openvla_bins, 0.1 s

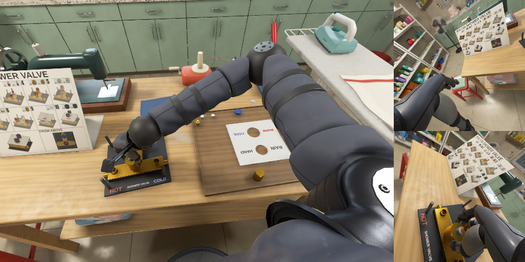R -210 92 589, 0 65 76, -83 -42 36, 38, tips 15 20 124, 24 72 125, 6 73 125, -10 42 56, -22 42 51. L -524 257 149, 0 64 76, 65 58 -49, 96, tips 15 12 123, 21 -106 124, 4 -106 125, -13 -107 122, -28 -104 102. Base. Head -30 50. Camera 593, 0 -64 -77

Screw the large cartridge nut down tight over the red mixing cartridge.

128 127 128 129 153 158 61 128 128 128 128 128 128 128 128 128 128 128 128 128 128 128 128 128 128 128 128 128 255 128 128 128 128 128 128 128 128 128 128 128 128 128 128 128 128 128 128 128 128
